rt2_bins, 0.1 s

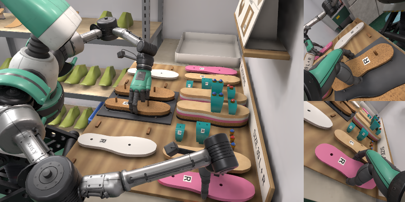R 617 -348 32, 0 0 -100, 30 95 0, 69, tips 16 4 125, 24 86 125, 7 90 125, -9 40 58, -21 40 53. L 442 44 44, 0 -1 -100, 29 96 -1, 68, tips 16 -5 125, 24 -86 125, 6 -90 125, -10 -43 56, -22 -42 51. Base. Camera 434 -835 581, 6 86 -51, 100 -7 0

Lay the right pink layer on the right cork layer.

0 127 128 134 128 128 128 111 128 128 128 128 128 128 128 128 128 128 128 128 128 128 128 128 128 129 128 128 128 108 127 135 128 128 124 128 128 124 128 128 128 128 128 128 128 128 128 128
